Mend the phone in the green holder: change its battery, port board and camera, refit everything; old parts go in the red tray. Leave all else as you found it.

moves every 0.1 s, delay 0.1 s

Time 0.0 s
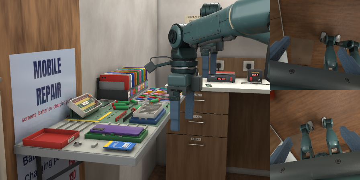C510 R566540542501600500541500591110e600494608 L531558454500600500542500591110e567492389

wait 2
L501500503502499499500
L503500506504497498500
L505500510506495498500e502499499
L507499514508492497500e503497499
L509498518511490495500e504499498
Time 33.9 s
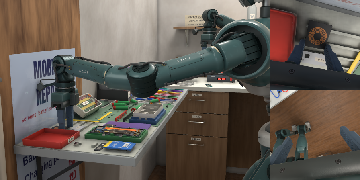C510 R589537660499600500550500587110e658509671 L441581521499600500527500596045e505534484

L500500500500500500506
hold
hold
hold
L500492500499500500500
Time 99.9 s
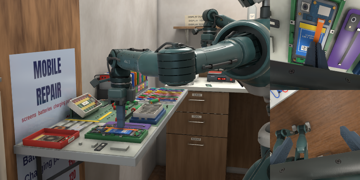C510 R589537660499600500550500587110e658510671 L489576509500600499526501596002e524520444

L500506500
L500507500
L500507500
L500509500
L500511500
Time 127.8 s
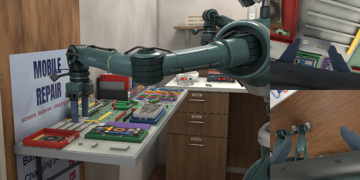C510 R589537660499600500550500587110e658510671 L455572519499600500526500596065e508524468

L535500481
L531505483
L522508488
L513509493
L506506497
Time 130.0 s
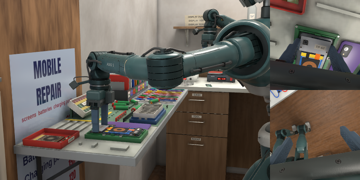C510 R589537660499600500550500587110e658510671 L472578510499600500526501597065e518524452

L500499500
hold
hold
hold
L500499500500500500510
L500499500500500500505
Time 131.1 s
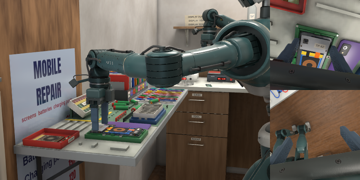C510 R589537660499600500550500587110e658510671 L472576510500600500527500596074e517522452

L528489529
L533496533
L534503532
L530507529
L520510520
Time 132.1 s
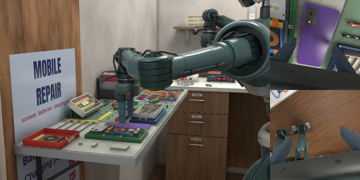C510 R589537660499600500550500587110e658510671 L492576531500600499527501596081e513526459

L500509499
L500517499
L500516499
L500509500
hold
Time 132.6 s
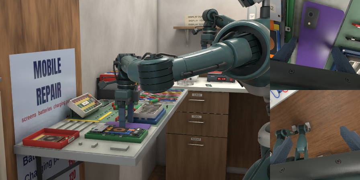C510 R589537660499600500550500587110e658510671 L492581530500600499527501596081e513527459

L500501500
hold
hold
L500500500500500500483
hold
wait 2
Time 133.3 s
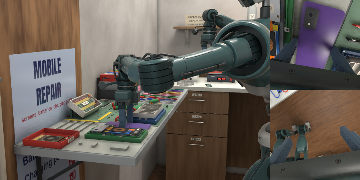C510 R589537660499600500550500587110e658510671 L492582530500600499527501596075e513528459

L500494500
L501483500e499491499
L499476495
L496477485
L492483473
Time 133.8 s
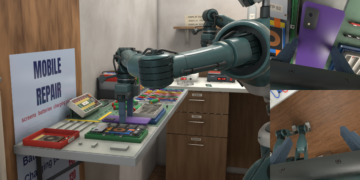C510 R589537660499600500550500587110e658510671 L492575529499600499527501596075e513525458

L488490463
L487497459
L488502461
L491506470
L495509481
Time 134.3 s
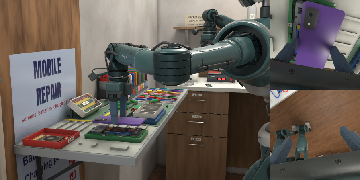C510 R589537660499600500550500587110e658510671 L486572510500600500527500596075e522520446

L497508490
hold
L500501499500499500500
hold
hold
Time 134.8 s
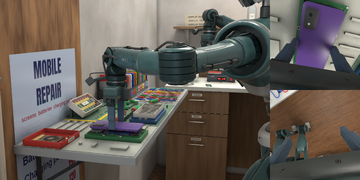C510 R589537660499600500550500587110e658510671 L485574506500600500526500596075e525520443

L500504501
L500508501
L500509501
L500507500
L500507500
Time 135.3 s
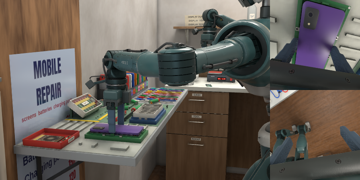C510 R589537660499600500550500587110e658510671 L485577506500600500526501596075e525520443

L500510500
L500514500
L500518500
hold
L501518500
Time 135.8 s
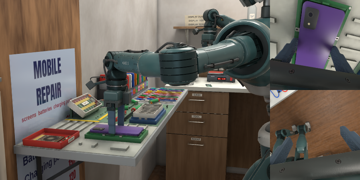C510 R589537660499600500550500587110e658509671 L485577506499600500526501597075e525521443

hold
L501517500
L501516500
L501508500
L501500500
L501499500
hold
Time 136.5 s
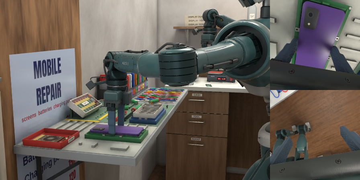C510 R589537660500600500550500587110e658510671 L485578506499600500526501597075e525521443

hold
hold
L500499500500501499510
L500499500500501499506
L500499500500500499500
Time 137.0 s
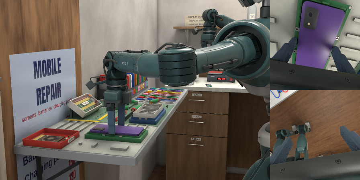C510 R589537660499600500550500587110e658510671 L485577506499600499527501596085e525521443

L500496500
L501491500500500500519
L503482499
L507474496
L513468492
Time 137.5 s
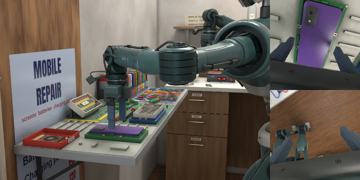C510 R589537660499600500550500587110e658510671 L486572506500600499527501596096e525520443

L519467488
L523467486
L525470485
L524474485
L523479485
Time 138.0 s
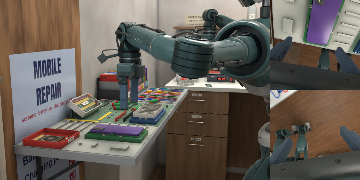C510 R589537660500600500550500587110e658510671 L497555499499600499527501596100e532515436

L518487488
L512494492
L506498497
hold
L500500500
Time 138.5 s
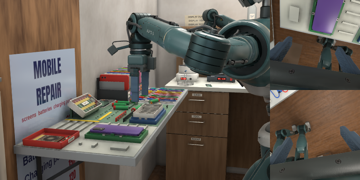C510 R589537660499600500550500587110e658510671 L505550495500600499527501596100e539512432

hold
hold
hold
hold
hold
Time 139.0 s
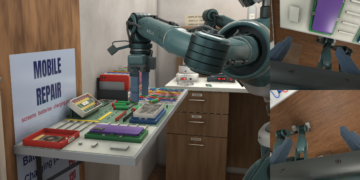C510 R589537660499600500550500587110e658510671 L505550495500600499527501596100e539512432

hold
hold
hold
hold
hold
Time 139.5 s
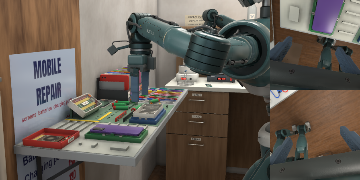C510 R589537660499600500550500587110e658510671 L505550495500600499527501596100e539512432

done
